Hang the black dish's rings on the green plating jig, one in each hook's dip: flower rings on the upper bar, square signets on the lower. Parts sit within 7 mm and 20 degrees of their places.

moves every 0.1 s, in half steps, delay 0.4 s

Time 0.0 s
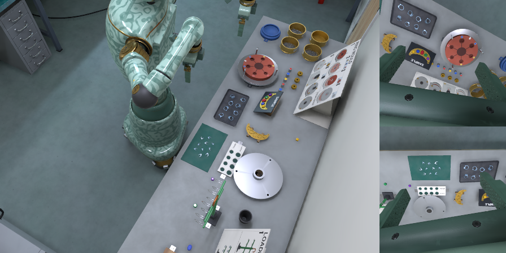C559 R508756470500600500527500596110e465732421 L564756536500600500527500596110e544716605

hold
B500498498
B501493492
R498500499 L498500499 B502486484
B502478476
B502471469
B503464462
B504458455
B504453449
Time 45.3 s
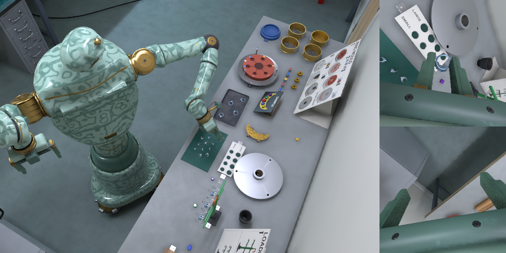C559 R379756365500600500587500549110e314732360 L541826426562570463508448415023e527763515

L463468390518516431500
L469466399519510434500
L477470413517504443500
L485476432512500455500
L490482449509498466500
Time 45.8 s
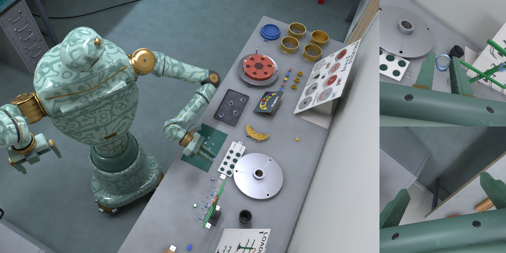C559 R379756365500600500587500549110e314732360 L530818396582533453462469412023e528786483

L495492474507498481500
L500498492504500493500
hold
hold
hold
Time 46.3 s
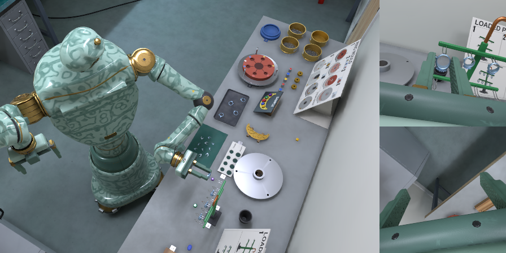C559 R379756365500600500587500549110e314732360 L525811377589502454454498411023e520793459

hold
L515500496499498502500
L528502490499498504500
L534504486
L527508486e507480494
L523508487e504482493
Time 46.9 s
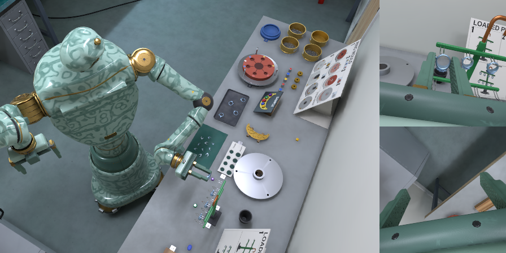C559 R379756365500600500587500549110e314732360 L525811376589501454454500411023e520793458

L520510490
L515512494
L509512495
L503506497
hold
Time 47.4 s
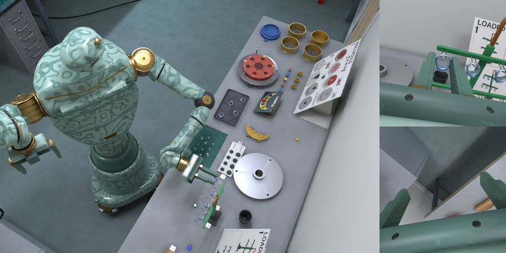C559 R379756365500600500587500549110e314732360 L532812373589502455455499411023e521789456

hold
hold
L502504501501500502512
hold
hold
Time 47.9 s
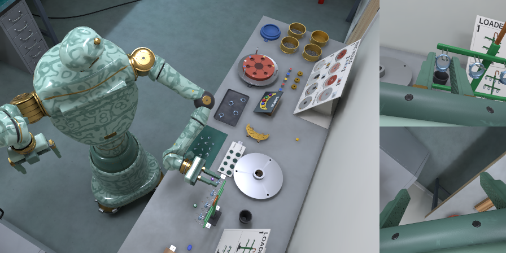C559 R379756365500600500587500549110e313732360 L534814372589502454455499411023e521789456

hold
L489496505
L471496514
L461502532498500509500
L463510552494502523500
L478520575491502542500
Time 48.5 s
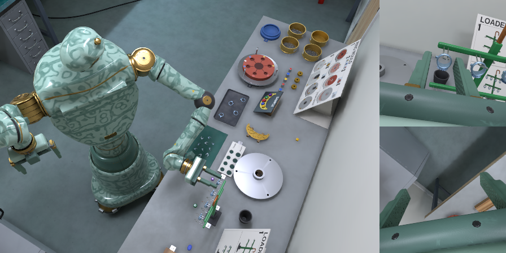C559 R379756365500600500587500549110e314732360 L535815372589503455455499411035e521789456

L491530594490500559500e532486593
L505534607488494568500e537466608
L519534611489488570500e533450617
L528534613492480569500e528436621
L534532613494476566500
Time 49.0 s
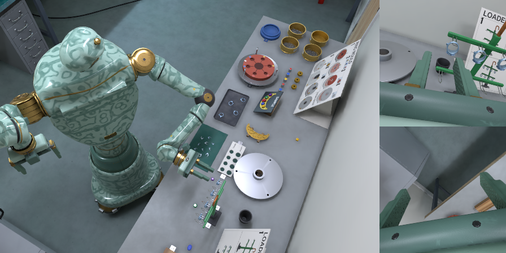C559 R379756365500600500587500549110e314732360 L527818384586520453455485412035e524791470

L537532614495470562496
L537532616496466559500
L533530617497464557500
L529526618499460554500
L525522618498458552500
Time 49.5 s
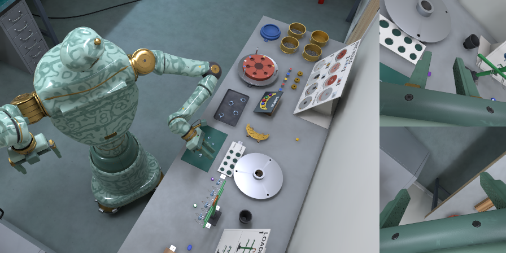C559 R379756365500600500587500549110e314732360 L533827413567563460486458410034e530775501

L524522620500456550500
L524524620500454546500
L524528620502452543500
L524536616503452541500e471468535
L525546611503450539500
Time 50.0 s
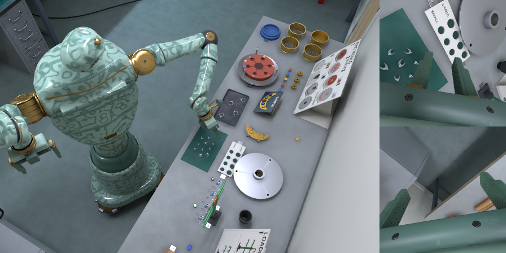C559 R379756365500600500587500549110e314732360 L540833440543587475533459415031e524758521

L522556600502450535500
L516564587502452530500
L508560566503460524500
L505548548503470518500
L502532530501480512500
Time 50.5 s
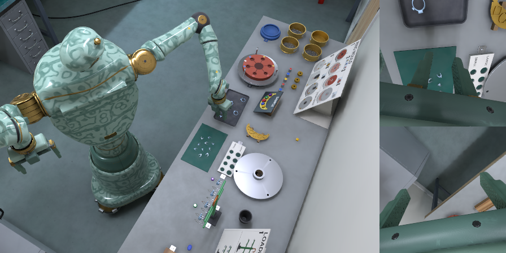C559 R379756365500600500587500549110e314732360 L546842470514598488577481439031e515746532

L502514514
hold
hold
hold
L498506499500512500500
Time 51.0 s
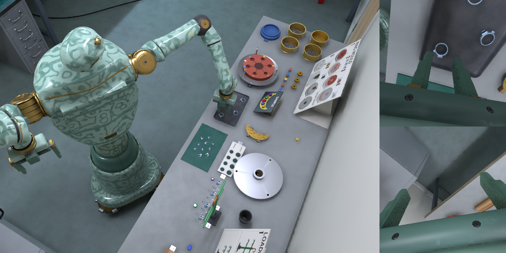C559 R379756365500600500587500549110e314732360 L549856486497600491594500467031e517749530

L496514499499524498500
L496524499499528498500
L496528501501524498500
L498526499501514498500
L498522499
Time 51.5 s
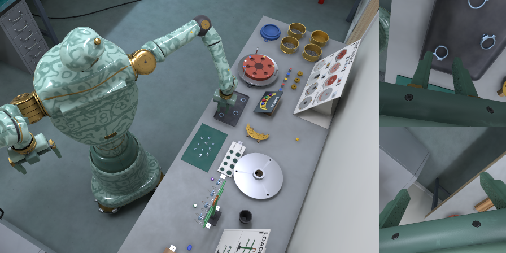C559 R379756365500600500587500549110e314732360 L549857486497600491594500465031e518750530

hold
hold
hold
L500500500500500500469
hold
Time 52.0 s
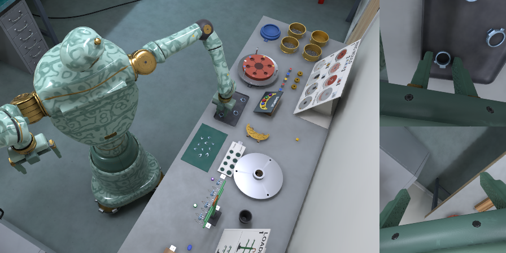C559 R379756365500600500587500549110e314732360 L548863486497600492587499450031e520753528

hold
hold
L500488500
L500470500
L500456500
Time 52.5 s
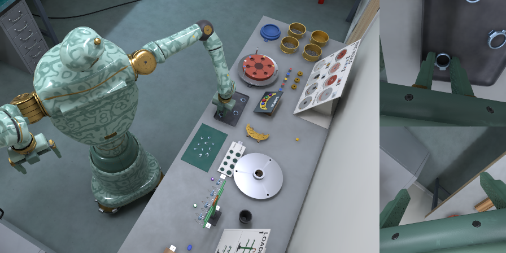C559 R379756365500600500587500549110e314732360 L548864486497600492587499450024e520753527

L498452501
L498462501
hold
L500496500
hold
hold
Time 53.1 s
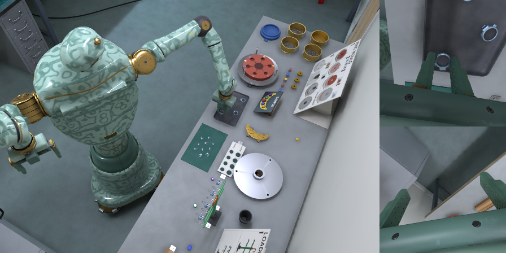C559 R379756365500600500587500549110e314732360 L548856486497600492587498450024e517749530

L496482485499508496500
L490464465498520492500e491494511
L483446438498532486500
L474438416496542480500
L469444397497546474500
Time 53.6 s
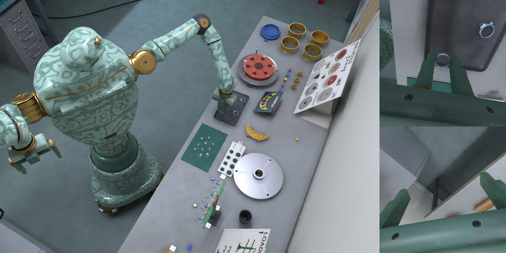C559 R379756365500600500587500549110e314732360 L548854486497600492587499450024e517748531

L465460385494546473500
L463478377494546471500
L463490375494544471500
L462496374493542469500
L462500374495540466500
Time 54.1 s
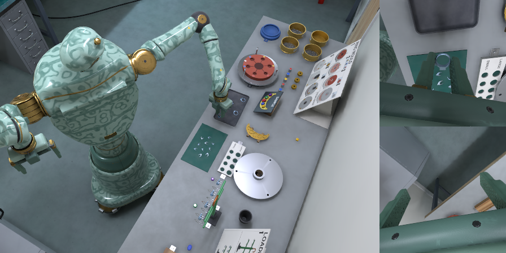C559 R379756365500600500587500549110e314732360 L543841469509599489567486427024e516747532

L462500374494538464500
L462500374495536462500
L462498374497536459500e517580385
L460496374498536457500
L459492377500534454500
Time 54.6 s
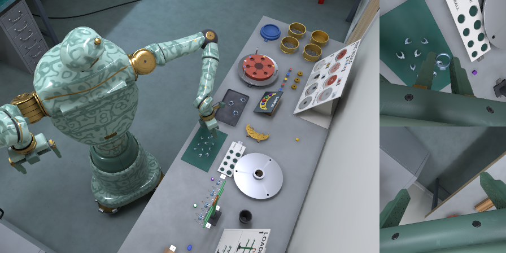C559 R379756365500600500587500549110e314732360 L533838437529593478528469409024e526761517

L455494378503530453500
L455494380505528451500
L455496380505526451500
L457496379506522448500
L457498379508518448500e437528374
